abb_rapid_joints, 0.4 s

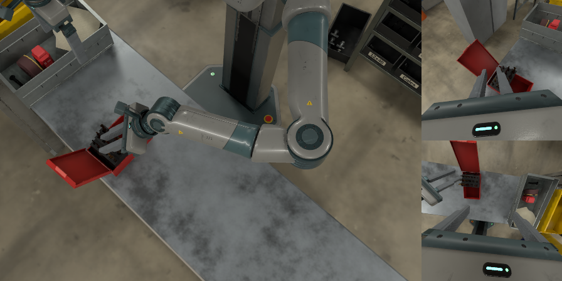R joints 107 26 -83 94 -73 103 -109, 594 -100 389, 0 0 -100, 0 -100 0, 128. L joints 84 45 -93 112 62 -43 30, 687 91 192, 49 -52 -70, -73 -68 -1, 28. Torso joints 880. Camera 789 582 1238, -28 -25 -93, -68 73 1
T_ROB_R: MoveAbsJ [107.1,26.0,-83.2,94.0,-73.4,102.8,-109.3], vmax, fine, tool0;
T_ROB_R: g_MoveTo 128.0;
T_ROB_L: MoveAbsJ [84.1,45.0,-93.0,111.6,61.8,-43.4,30.1], vmax, fine, tool0;
T_ROB_L: g_MoveTo 28.3;
Set_torso [880.2];

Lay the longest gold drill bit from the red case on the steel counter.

T_ROB_R: MoveAbsJ [107.1,25.9,-83.2,93.8,-73.4,102.8,-109.4], vmax, fine, tool0;
T_ROB_L: MoveAbsJ [83.2,48.4,-93.2,120.5,56.4,-45.9,36.6], vmax, fine, tool0;
Set_torso [879.3];
